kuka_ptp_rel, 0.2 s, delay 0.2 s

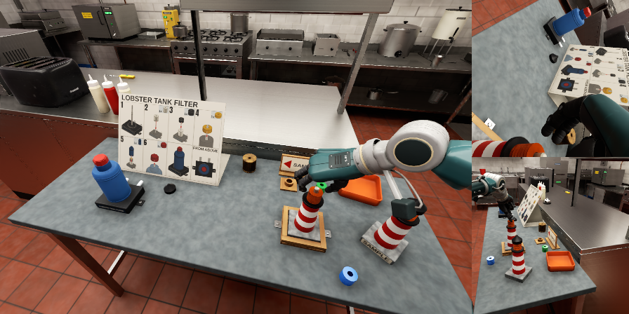R joints 98 75 -93 119 102 -52 -44, 488 -189 1014, 36 -6 -93, 20 98 1, 42, tips 15 18 124, 24 75 125, 6 75 126, -10 42 57, -22 41 52. Torso joints 666. Base. Camera 138 -3 1398, 77 3 -64, 3 -100 0

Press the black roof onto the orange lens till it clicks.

PTP_REL {A1 -0.78, A2 -7.68, A3 0.67, A4 -1.95, A5 -2.58, A6 0.91, A7 4.87}
GRIP(56.2)
SET_index({index_x -1.0, index_y 0.1, index_z 0.0})
SET_ring({ring_x 0.1, ring_y -1.2, ring_z 4.8})
SET_little({little_x 0.2, little_y -1.4, little_z 2.8})
